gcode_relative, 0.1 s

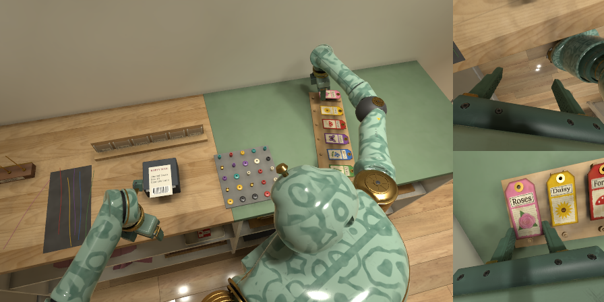R 535 -614 48, -19 -23 -95, -79 61 1, 49. L 419 291 169, 0 -1 -100, -81 -59 1, 90. Base. Camera 129 242 964, 39 -32 -86, -60 -80 2

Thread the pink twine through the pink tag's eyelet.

T1 G91 G1 X1.6 Y18.1 Z1.4 A2.2 B0.3 C7.3 S40.0
T2 G91 G1 X5.8 Y25.4 Z-4.8 A0.2 B0.4 C1.2 S83.0
